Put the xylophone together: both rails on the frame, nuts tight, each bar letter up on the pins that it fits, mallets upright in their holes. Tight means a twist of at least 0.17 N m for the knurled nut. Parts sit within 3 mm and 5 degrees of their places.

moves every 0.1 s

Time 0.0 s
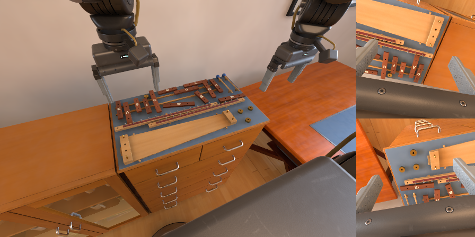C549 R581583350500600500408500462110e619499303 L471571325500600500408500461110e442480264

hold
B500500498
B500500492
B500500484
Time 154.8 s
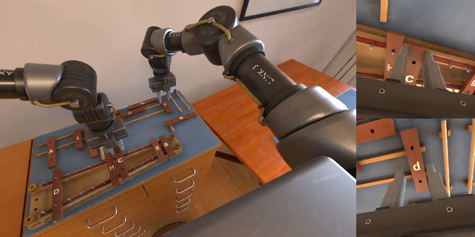C549 R483633387500600500589500546033e525543345 L445629315500600500589500545023e396535289

R501507499500501500500 L500503499
R502514498 L500506499500500499500
R502518498 L499508499
R501517499 L499508499
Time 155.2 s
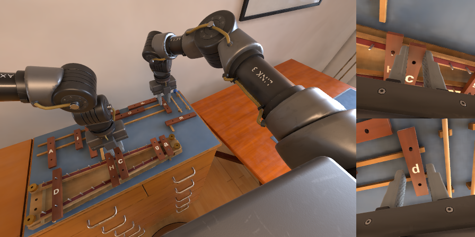C549 R483638386500600500589500545033e525546345 L444631315500600500589500545023e395537289

R500511500 L500506499
R500504500500500500467 L501502500501500500514
L501500500501500500505
hold
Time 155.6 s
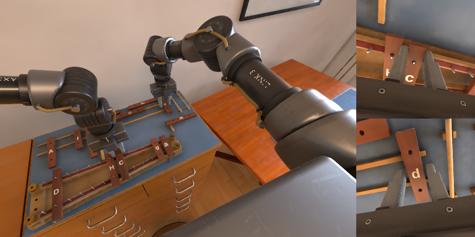C549 R483641386500600500589500545032e525548345 L445633315500600500589499545031e395538289

hold
hold
hold
R500499500 L499498500
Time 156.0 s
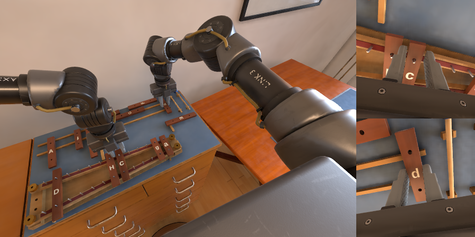C549 R483641386500600500589500546023e525548345 L445633315501600500589499545028e395538289

R500492499 L498493501
R499482497 L493488503
R496468485 L475491509500500500505
R491461471 L457496517500499500503
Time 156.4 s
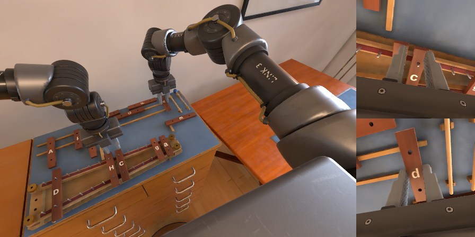C549 R482632382500600500589500545023e526543345 L438629318500600500589499545028e392536287

R484471452 L443500522
R479487439 L438500525500499500503
R477497432 L436500526
R478499432 L437500526
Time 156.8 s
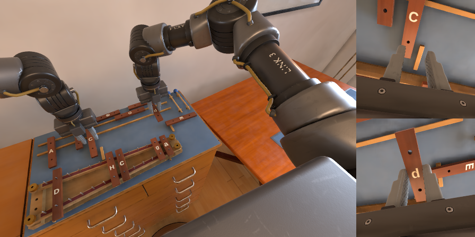C549 R474626358500600501589500545023e531535345 L413629328501600500589499546032e383536281

R478501432 L442501524e492500494
R477501430 L448503521501499501500
R477500431e471494487 L466508514
R478500432e467490483 L484513506500500501504
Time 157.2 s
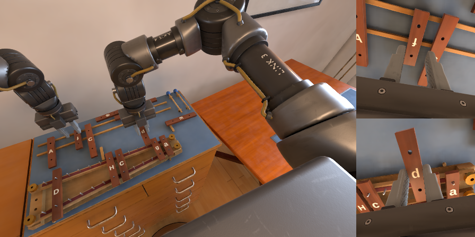C549 R465626331500600500589500545023e522534342 L395632335501600500588499547032e380537280

R479500435e465493481 L496511502500500501500
R482501441
R487503459 L502500500501500500497
R493507477 L501499500500500500500
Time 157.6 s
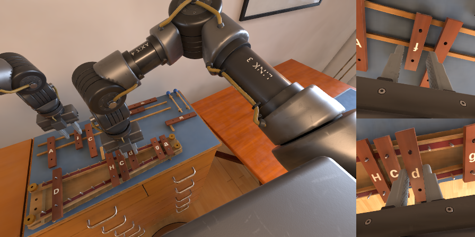C549 R458627310500600500589500546023e509533335 L395633336500600501588499547033e381539281

R497506491 L501500500
hold
hold
hold
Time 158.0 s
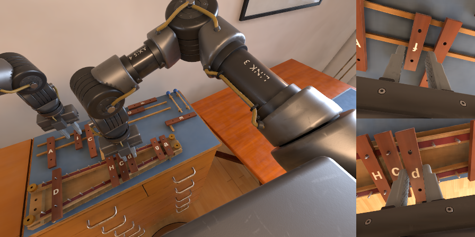C549 R458628309500600500589500545023e507534334 L395633335500600500588500547033e381539280

hold
hold
hold
hold
R500503500 L500507500
